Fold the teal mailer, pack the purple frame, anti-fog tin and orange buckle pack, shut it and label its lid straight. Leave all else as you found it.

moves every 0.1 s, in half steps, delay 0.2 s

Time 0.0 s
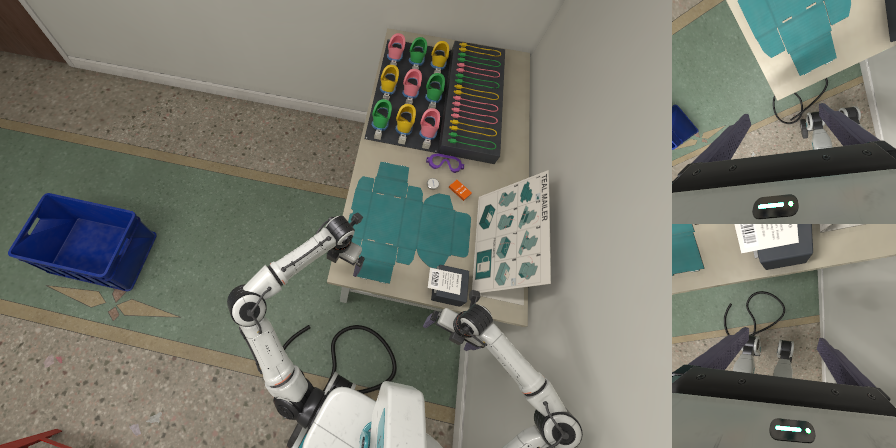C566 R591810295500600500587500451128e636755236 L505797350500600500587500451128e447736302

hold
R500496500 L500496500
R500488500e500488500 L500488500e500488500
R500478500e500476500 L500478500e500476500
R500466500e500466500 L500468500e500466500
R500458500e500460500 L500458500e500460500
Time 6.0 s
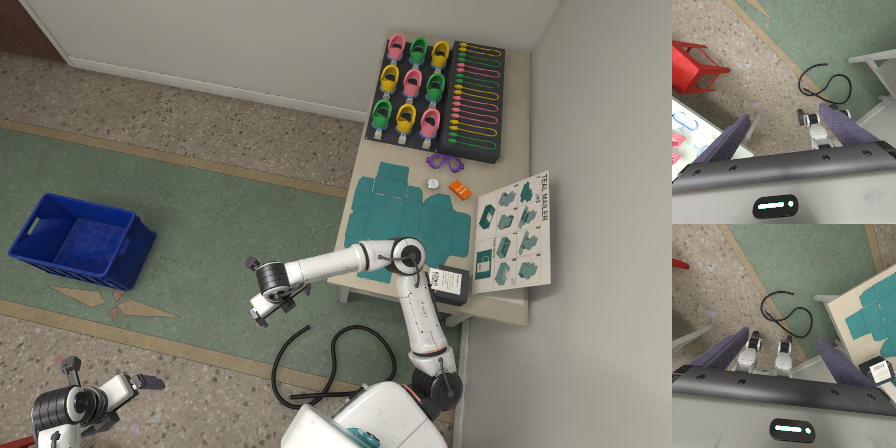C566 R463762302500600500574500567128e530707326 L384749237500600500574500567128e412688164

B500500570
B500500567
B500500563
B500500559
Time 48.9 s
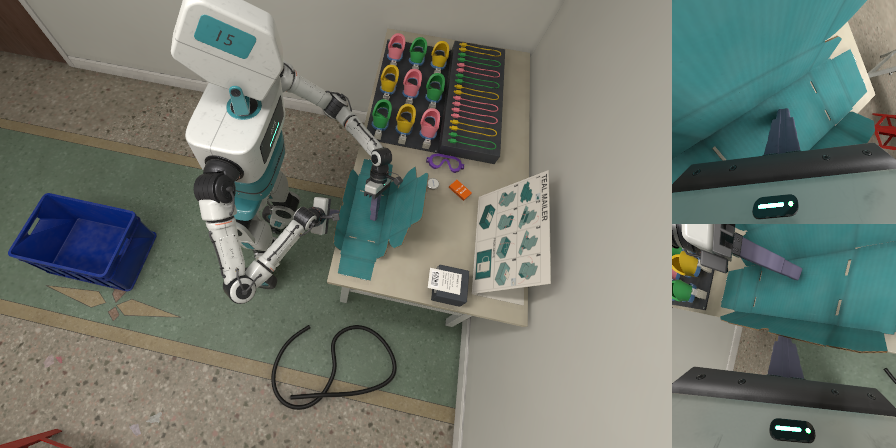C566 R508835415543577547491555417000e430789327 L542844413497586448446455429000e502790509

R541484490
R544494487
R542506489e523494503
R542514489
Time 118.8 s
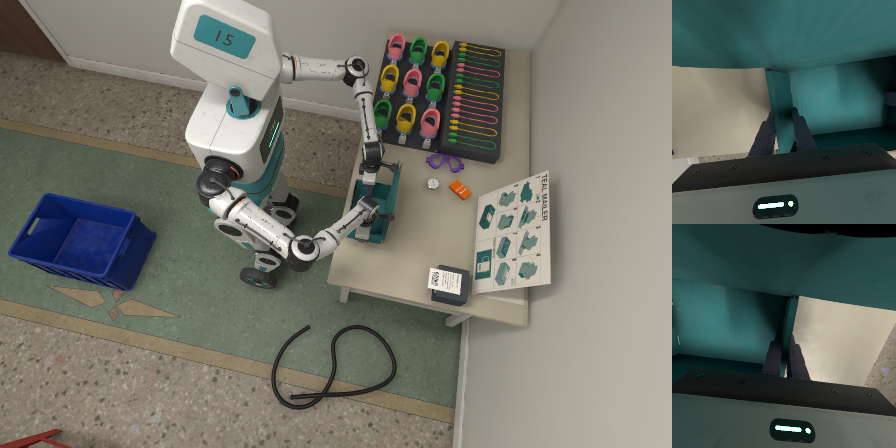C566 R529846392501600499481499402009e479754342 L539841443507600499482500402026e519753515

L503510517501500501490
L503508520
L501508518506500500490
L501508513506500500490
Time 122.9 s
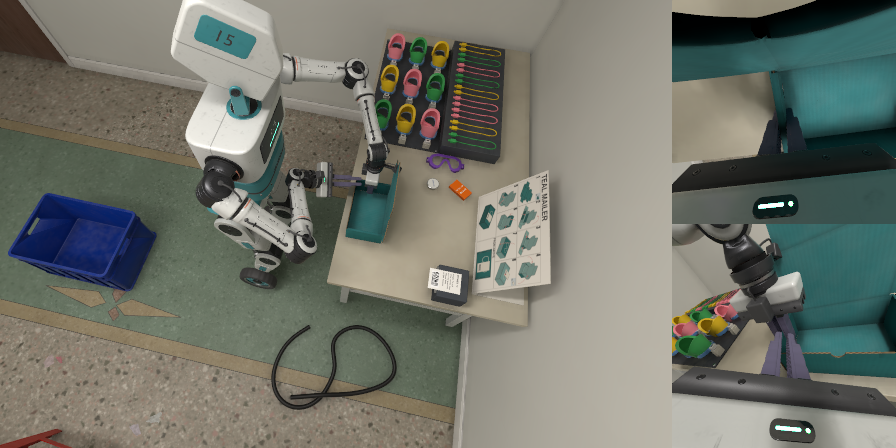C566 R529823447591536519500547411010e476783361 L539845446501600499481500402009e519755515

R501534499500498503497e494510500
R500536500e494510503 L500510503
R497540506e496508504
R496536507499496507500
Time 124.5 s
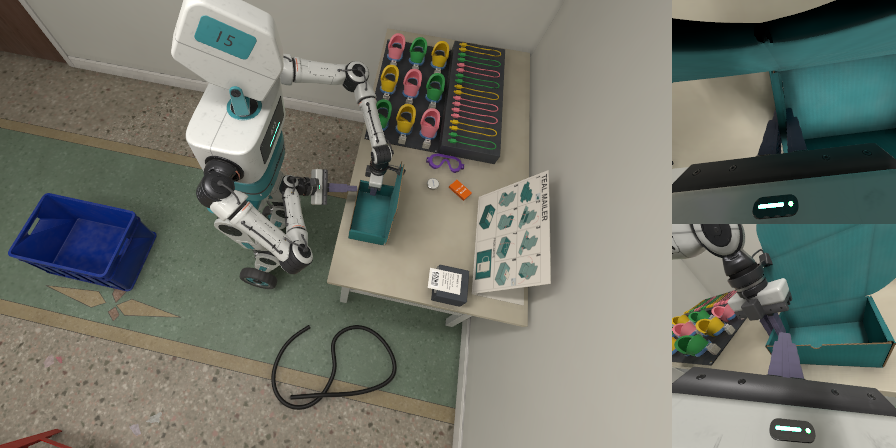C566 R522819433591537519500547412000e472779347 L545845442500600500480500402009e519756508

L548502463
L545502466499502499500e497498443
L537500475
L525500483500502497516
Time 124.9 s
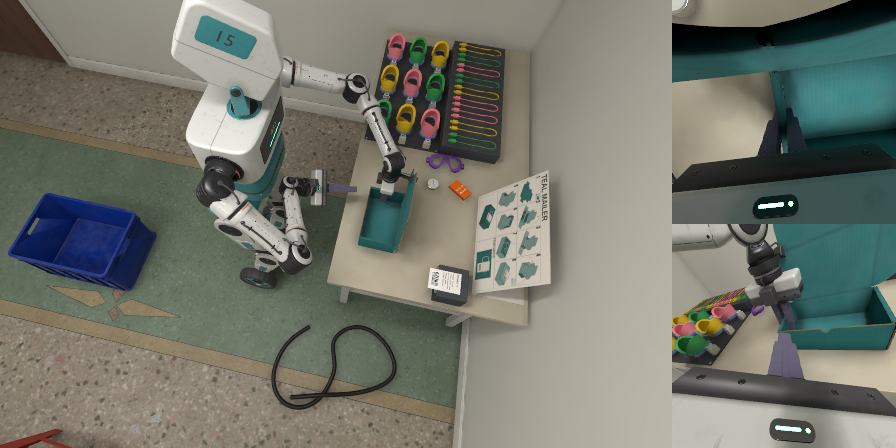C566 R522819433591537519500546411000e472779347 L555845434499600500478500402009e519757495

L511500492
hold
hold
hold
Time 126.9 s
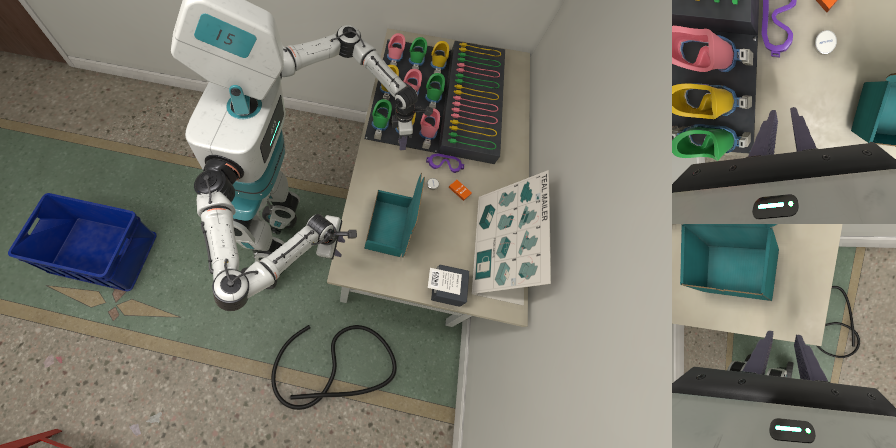C566 R502814366519597515478519404040e431735308 L572818488513599501511499401031e511741541

R486504491499498507500 L508502509500426503510
R494504500 L508502509499426501500
L510502507500426500504
L517506506500426500500e514502469
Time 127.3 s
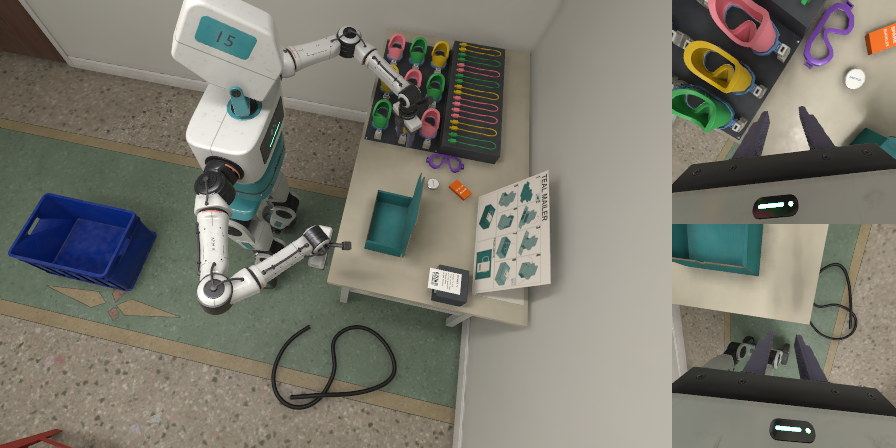C566 R495814362510598516478518404040e428735308 L574818491510599507561499421056e513742537

L523508503500430500500e516500465
Re500496500 L523510500500444500500
L520508497500460500500
L511504497500478500500
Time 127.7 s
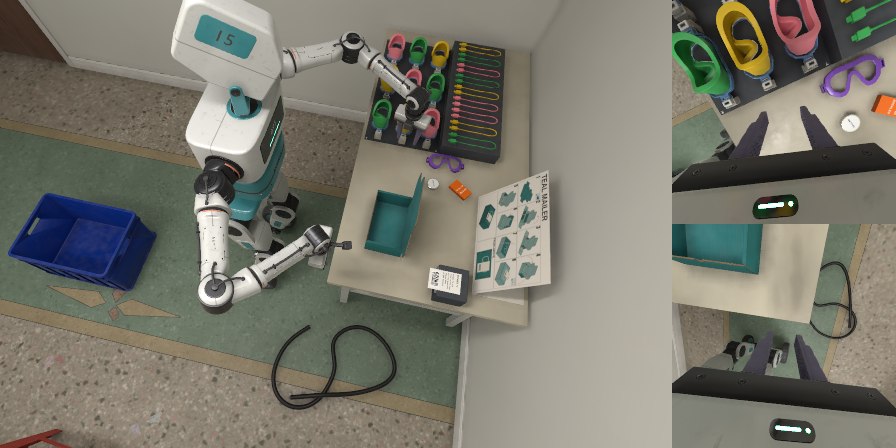C566 R495814362509598515478517404040e429735308 L577820492505599511593500464060e516742529

L504506499500492500500
L501500499500498497500
L500500500
hold
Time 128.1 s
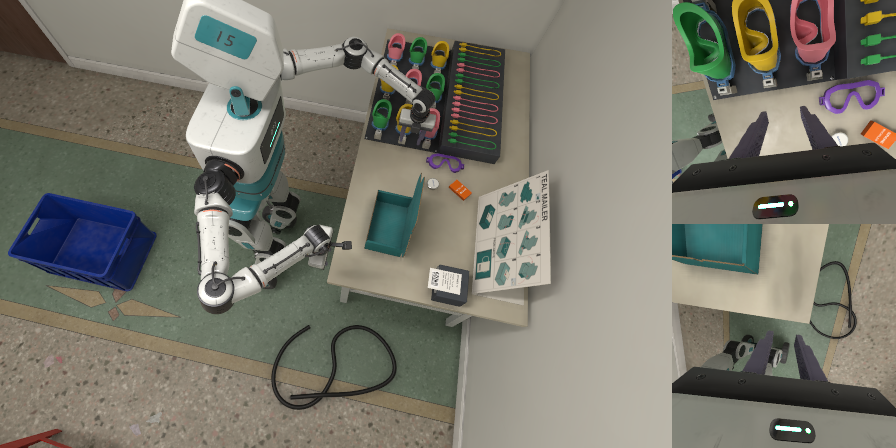C566 R495814362510598515478517404040e429734308 L580821491502599512598500478060e517743527

hold
B501500500
B508500500
B521500500
B536500500
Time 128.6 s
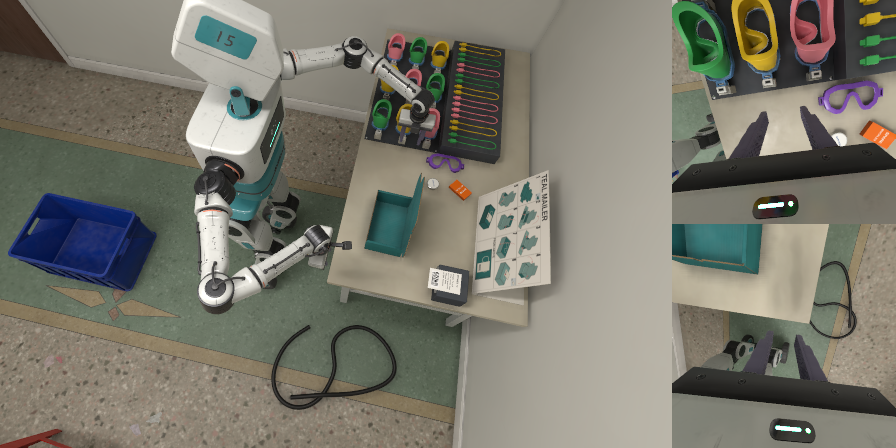C566 R495814362510598515478517404040e430734308 L580820491504599512598499478060e518743527

B548500500
B555500501
B557500501
B555500500
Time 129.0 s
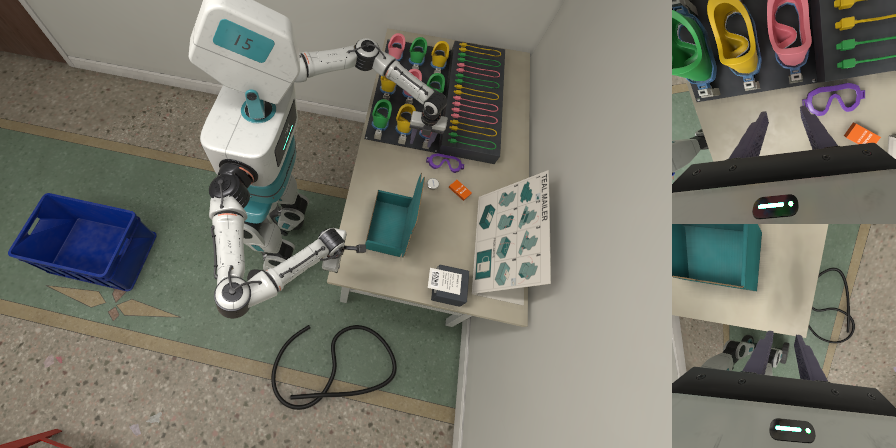C566 R512814358510598515478517404040e449734303 L596820487504599512597499478060e537743522

B549500500
B538500500
L499498501 B524500500
B509500500
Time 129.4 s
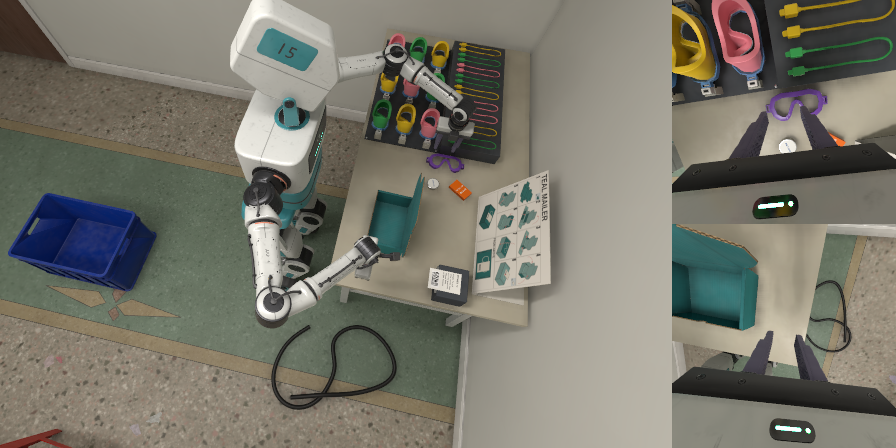C566 R535814353509598515478517404040e470734298 L619821482503599512598500478060e558743517

hold
hold
hold
hold
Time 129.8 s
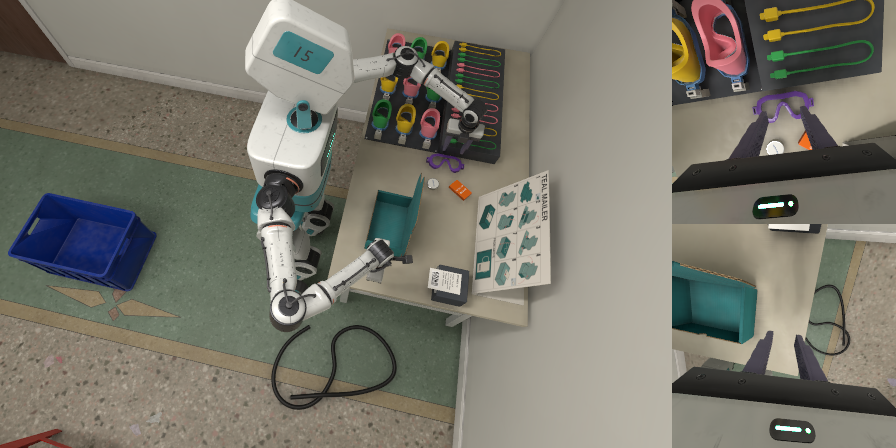C566 R538814352509598515478517404040e472734298 L623820481503599512598499478060e560743517

hold
hold
hold
hold
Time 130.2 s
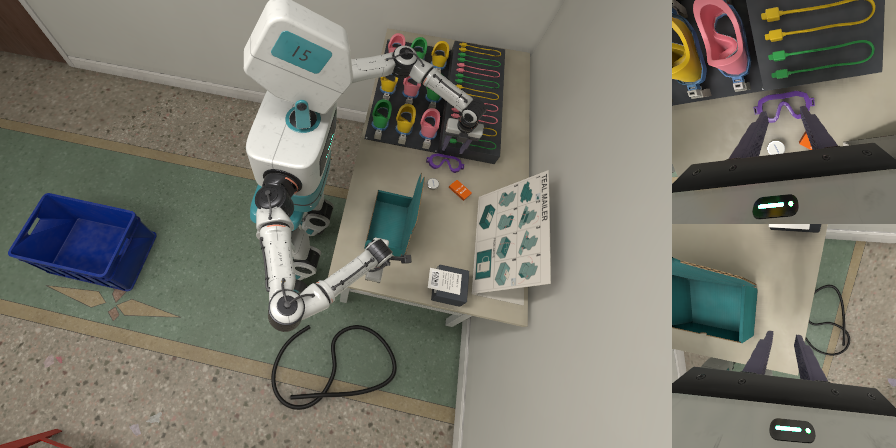C566 R538814352509598515478517404040e472734298 L623820481503599512598499478060e560743517

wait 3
L500520500
L499542499
L497562497
L499572499499502501500
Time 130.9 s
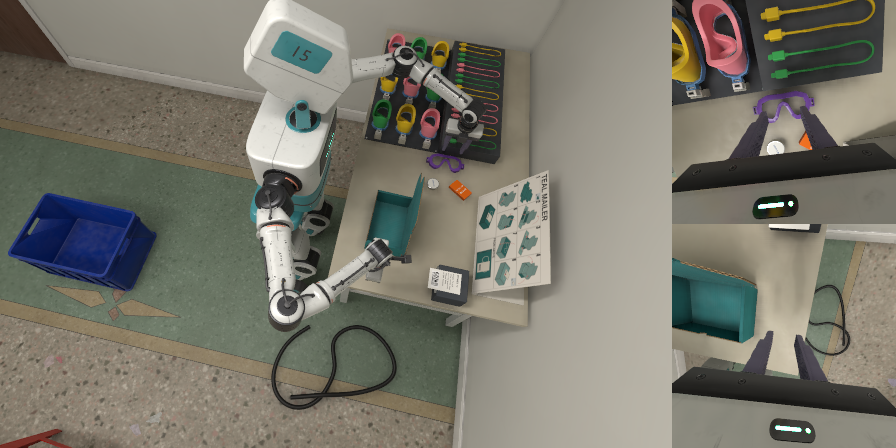C566 R538814352509598515478517404040e472734298 L623823481503599512598499478060e560745516

L499568501
L500556500
L500544500
L500536503
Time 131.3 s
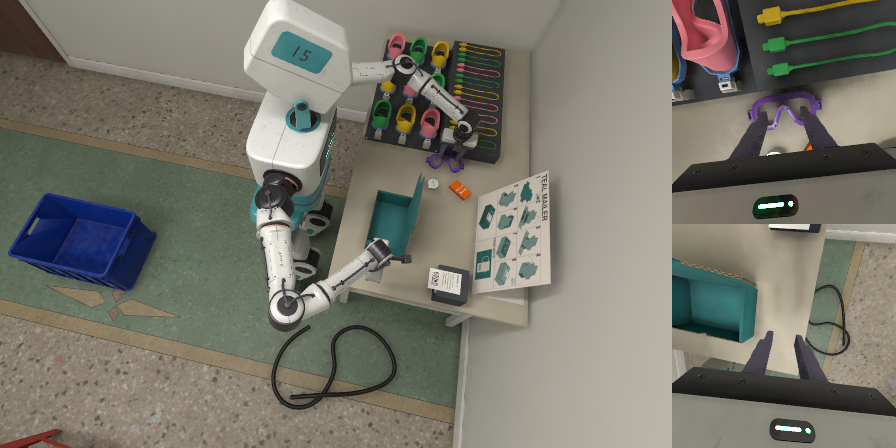C566 R538814352509598515478517404040e472734298 L622838481502599511597500477060e560752513

L500528500
L500520500
L500510500
hold
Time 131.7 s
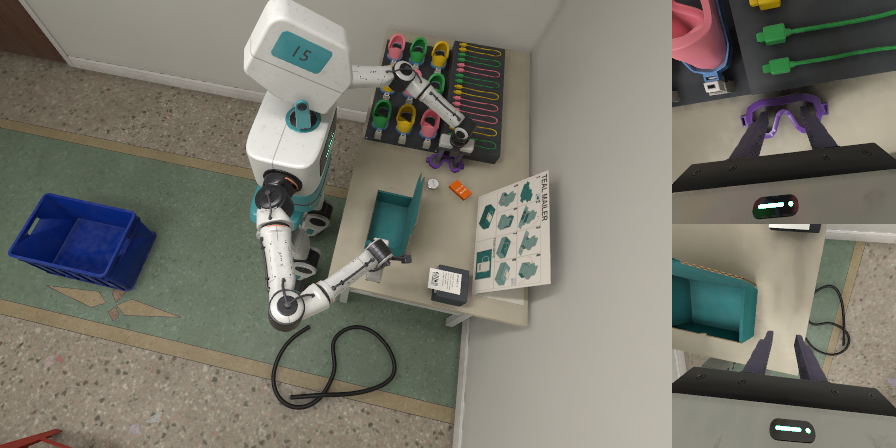C566 R538814352509598515478517404040e472734298 L622845481503599511597500477060e560756512

hold
L501500501500500500497
hold
hold
hold
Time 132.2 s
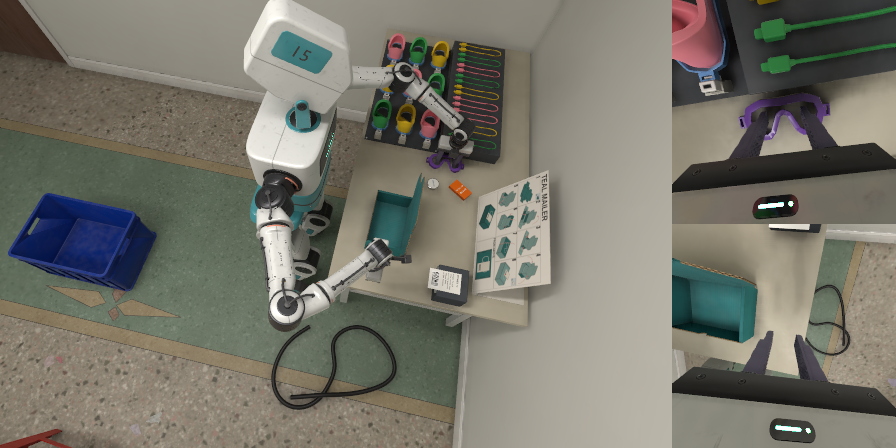C566 R538814352509598515478517404040e472734298 L622846482503599511597500477060e560756512

L499498499500500500497
hold
L501500501500500500497
hold
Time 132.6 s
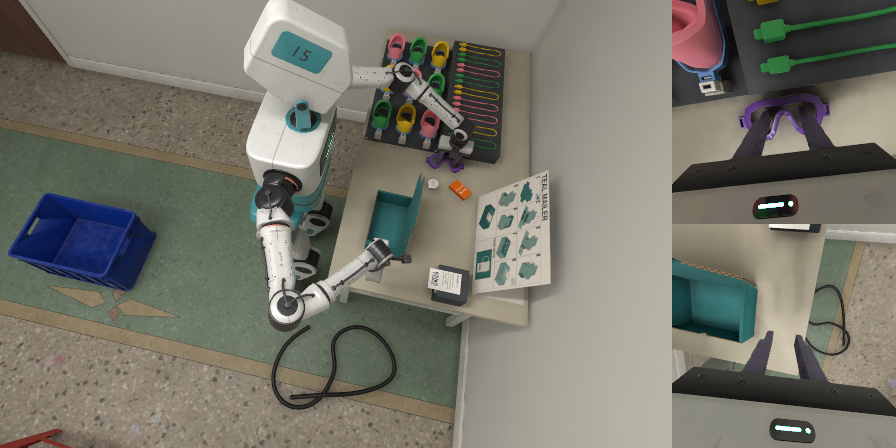C566 R538814352509598515478517404040e472734298 L622846481503599511597500477054e560756512

L500500500500500500497
hold
L500500500500500500497
hold
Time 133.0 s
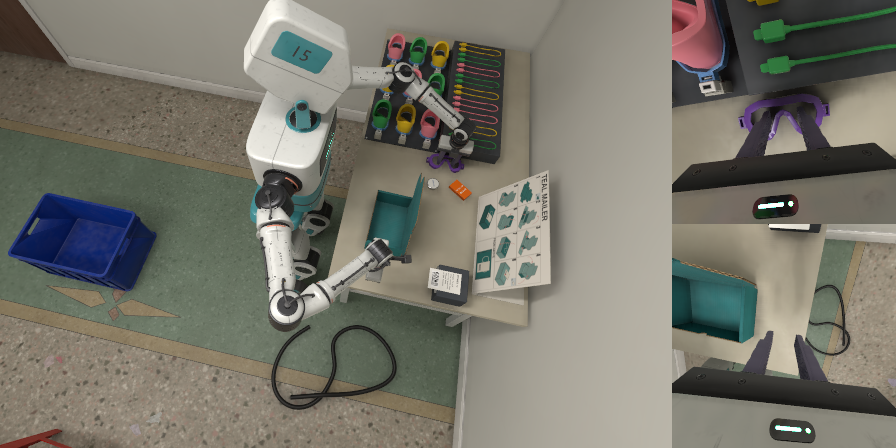C566 R538814352509598515478517404040e472734298 L622846482503599511597500477048e560756512

L500500500500500500497
hold
L500500500500500500497
hold
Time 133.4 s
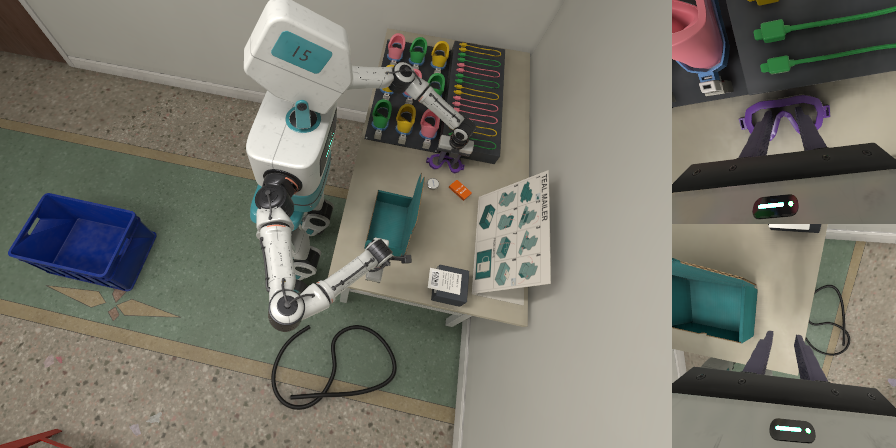C566 R538814352509598515478517404040e472734298 L622846482503599511597500477042e560756512

L500500500500500500497
hold
L500500500500500500497
hold
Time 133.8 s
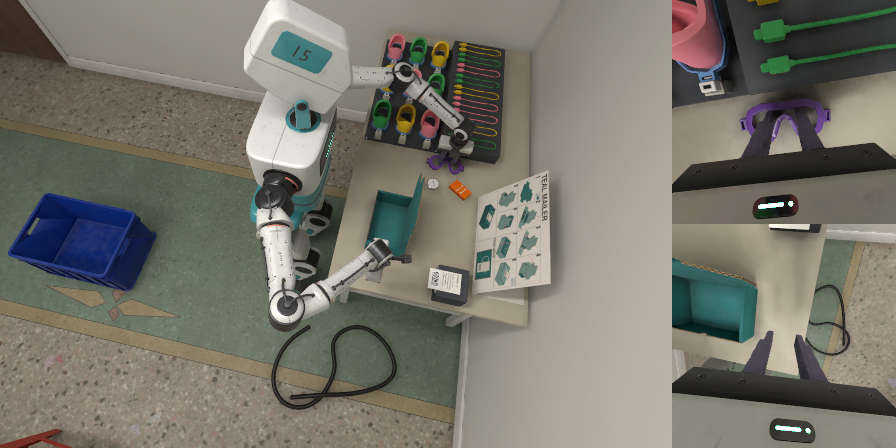C566 R538814352509598515478517404040e472734298 L622846482503599511597500477037e560756512

L500500500500500500497
hold
L500500500500500500497
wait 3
L497470500e501478510
L493436501e501458524
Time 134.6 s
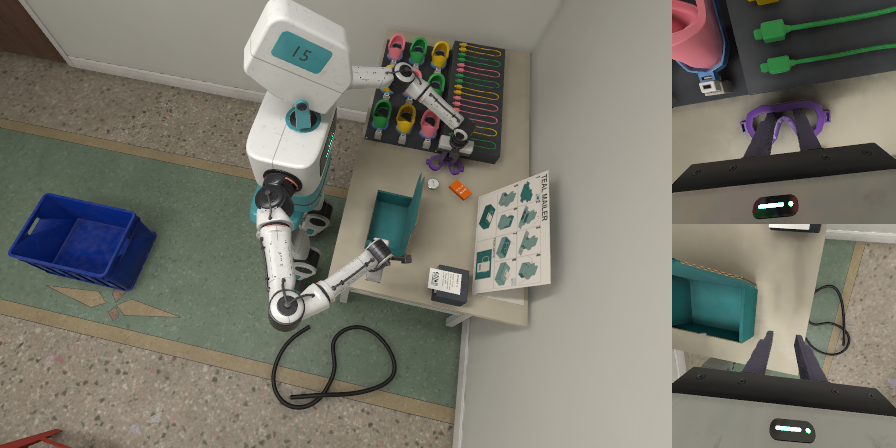C566 R538814352509598515478517404040e472734298 L622846482503599511597500477034e560756512

L482406504
L469396508501502501500
L465412510501518501500
L463440508500538500500
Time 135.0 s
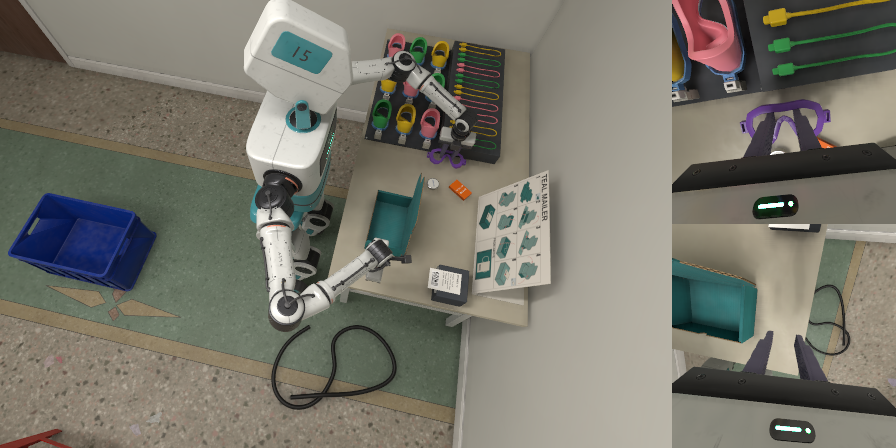C566 R538814352509598515478517404040e472734298 L619828483503599512597500476034e559746520

L465466507499556501500
L463482508500566503500e479486541
L455492508501568501500e472486548
L441496508501570501500
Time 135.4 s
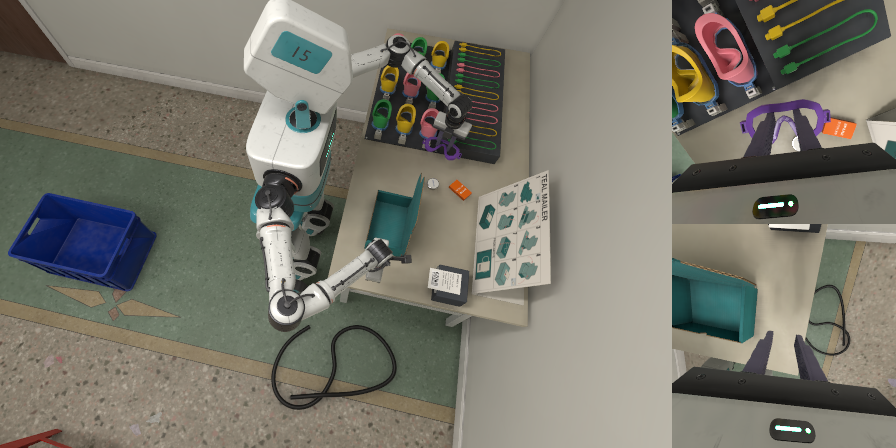C566 R538814352509598515478517404040e472734298 L611818484508599510581500441034e554741531

L426498508500570503500
L418498508499570501500
L415500508500570500500
L414500507501570501500
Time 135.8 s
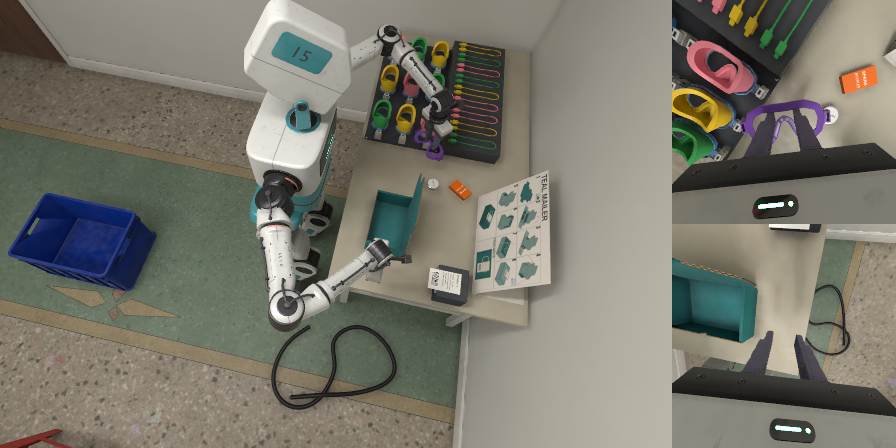C566 R538814352509598515478517404040e472735298 L596818486512599505540500408034e544740544

L415502505500568503500
L419502496500566503500e462494532
L434502462501548501500
L451502425501528501500
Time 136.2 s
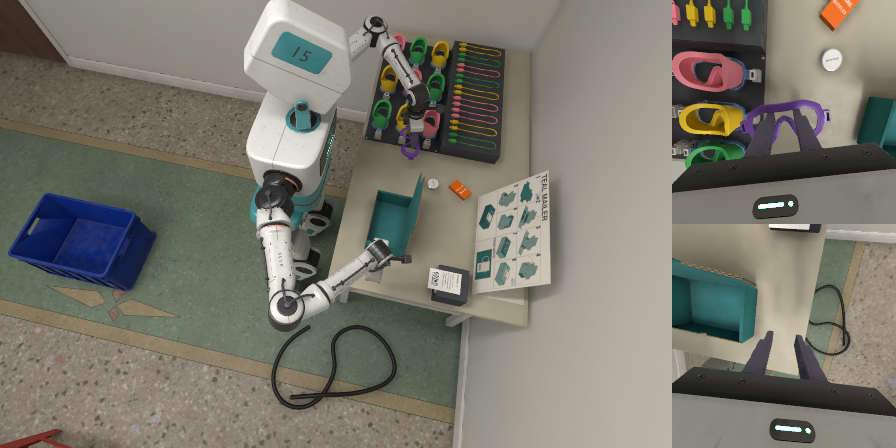C566 R538814352509598515478517404040e472734298 L577818487513599498488500401034e533740554

L466504398
L476504385499502501500
L479504380e579504404
L479504380e574500390
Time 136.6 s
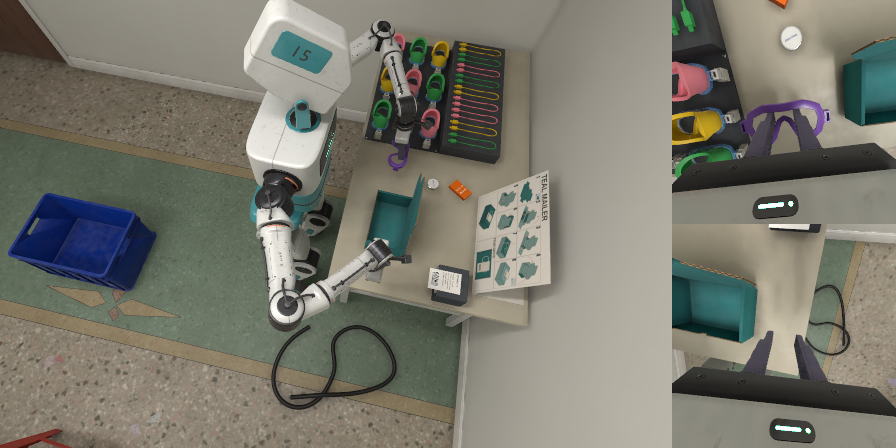C566 R538814352509598515478517404040e472734298 L569819467512599497476500403034e546741542

L479502380e562502387
L479502380e550510386
L479504380e538510380
L480504381e527510377
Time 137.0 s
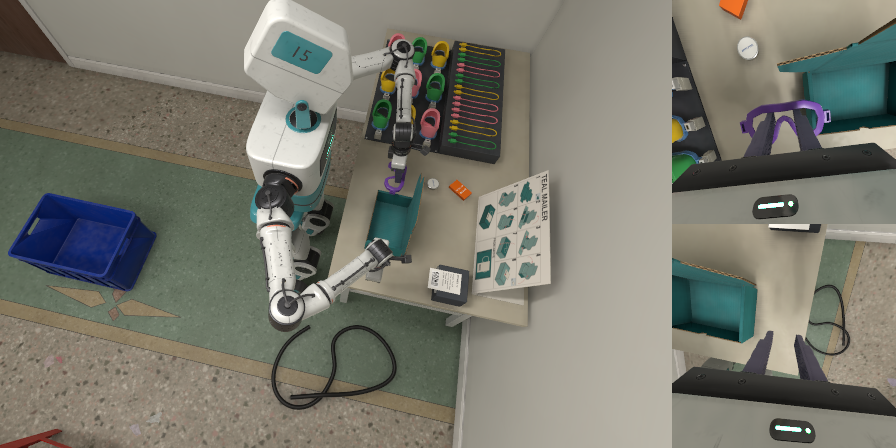C566 R538814352509598515478517404040e472734298 L564819440512599498476500403034e560742516

L480502381e516508377
L480502384e506508384
L483502407e499508411
L487502436e496506442
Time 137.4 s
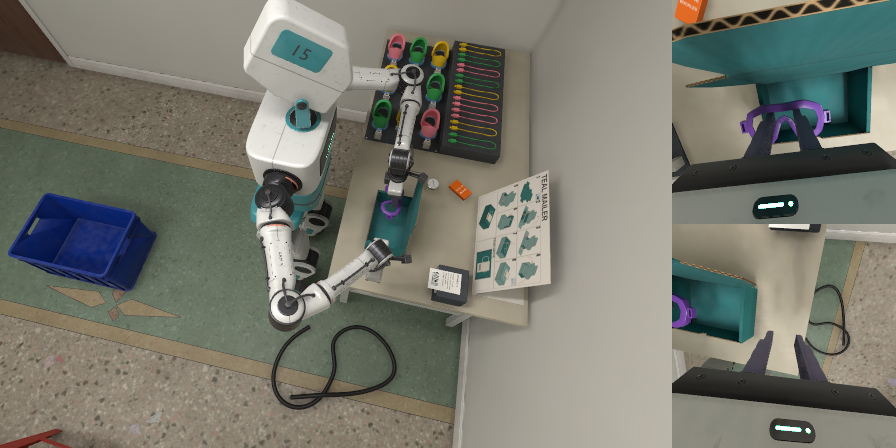C566 R538814352509598515478517404040e472734298 L560820414512599498476501403034e564744489

L494500466
L499500487
hold
hold
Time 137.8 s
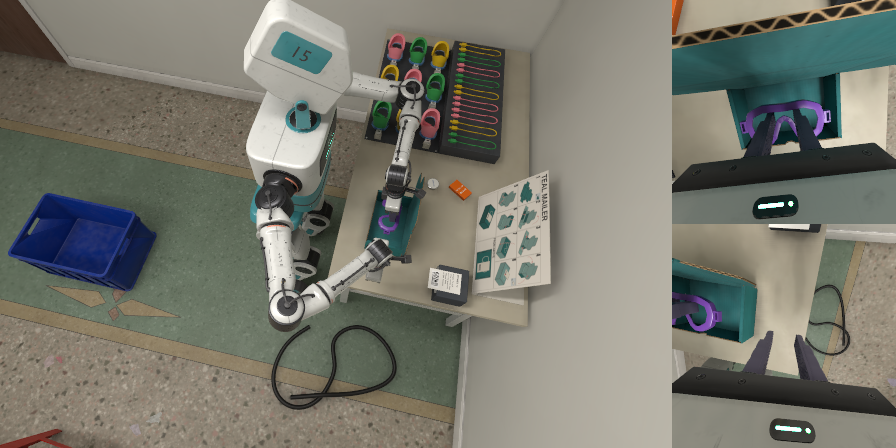C566 R538814352509598515478517404040e472734298 L558820405512599497476500403034e563744481

hold
L501520499
L503542497
L503560497500502500500
